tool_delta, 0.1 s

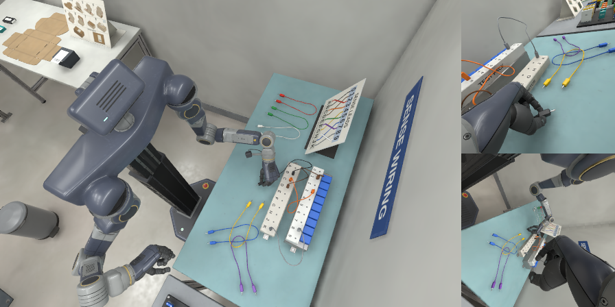R -307 874 39, 55 82 -16, 27 0 96, 14, tips 15 26 124, 15 68 125, 6 43 74, -10 40 66, -22 39 59. L 20 1190 410, -29 95 -14, -39 1 92, 2, tips 15 -32 124, 16 -53 126, 7 -44 65, -10 -41 58, -21 -40 53. Base. Camera 1222, -11 89 44, 99 12 0

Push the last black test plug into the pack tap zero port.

R501500499500500500499t500500500i500500500m500500500r500500500l500500500 L495506455506491512498t502488497i502510496m500499498r500499498l500500499 B500500500
